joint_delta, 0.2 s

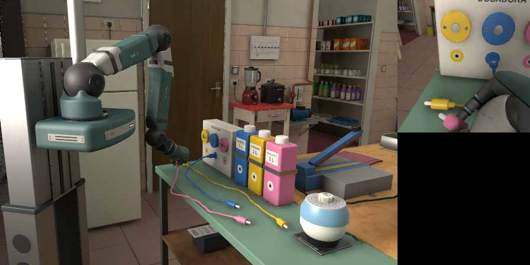R joints -67 60 129 -60 54, 213 447 34, -29 55 -78, 89 45 -1, 5, tips 15 33 124, 16 62 125, 6 44 65. Torso joints 787. Base. Camera 605 -914 488, -21 95 -22, 98 22 1

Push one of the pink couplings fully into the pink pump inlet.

R539446530532538495t503511496i502488496m500500498 B500500500
